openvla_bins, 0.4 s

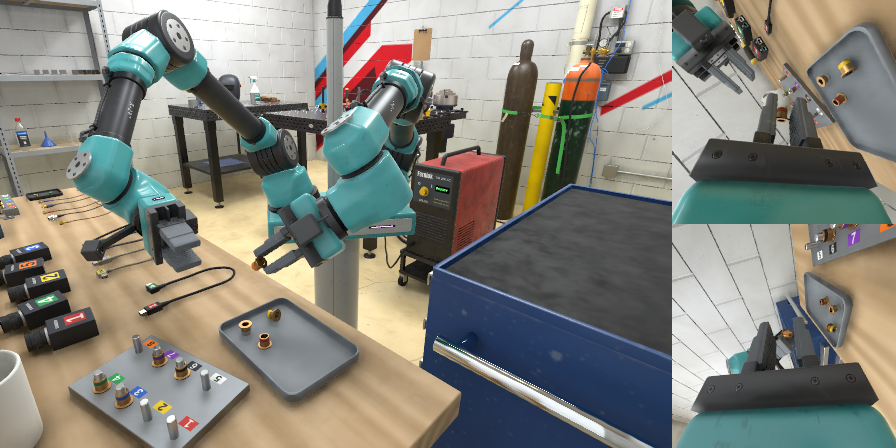R -222 42 566, 67 47 -58, -14 84 52, 25. L -98 51 571, -84 54 8, 53 84 -13, 19. Camera 1250, 0 -93 -37

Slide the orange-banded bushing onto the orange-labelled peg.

140 124 133 137 116 97 67 121 121 133 166 92 155 0
